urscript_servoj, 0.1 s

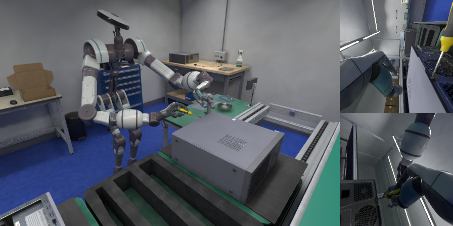R joints 56 30 -62 92 -103 -47 79, 818 -30 1010, 97 -15 21, -3 74 67, 7, tips 22 38 153, 24 74 154, 9 56 78. L joints 79 13 -37 64 -96 40 81, 1012 -58 1110, 83 -30 -47, 15 93 -32, 24, tips 21 -27 153, 22 -89 155, 9 -54 93. Torso joints 496. Base. Camera 1519 -887 1496, -63 66 -41, 72 69 -1
servoj([0.9691, 0.5279, -1.0844, 1.6127, -1.8046, -0.8240, 1.3871]) # right
rq_move(240) # right
set_thumb([0.022, 0.038, 0.153]) # right
set_index([0.024, 0.074, 0.154]) # right
set_middle([0.009, 0.056, 0.078]) # right
servoj([1.3789, 0.2222, -0.6462, 1.1233, -1.6718, 0.6969, 1.4177]) # left
rq_move(204) # left
set_thumb([0.021, -0.027, 0.153]) # left
set_index([0.022, -0.089, 0.155]) # left
set_middle([0.009, -0.054, 0.093]) # left
set_torso([0.496])
set_base([0.000, 0.000, 0.0000])

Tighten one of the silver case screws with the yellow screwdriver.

servoj([0.9141, 0.3665, -1.0118, 1.5089, -1.7913, -1.1035, 1.6722]) # right
rq_move(255) # right
set_thumb([0.028, 0.073, 0.139]) # right
set_index([0.030, 0.041, 0.139]) # right
set_middle([0.009, 0.056, 0.079]) # right
servoj([1.3792, 0.2203, -0.6453, 1.1171, -1.6684, 0.6980, 1.4126]) # left
set_thumb([0.021, -0.028, 0.153]) # left
set_base([0.000, 0.000, 0.0002])
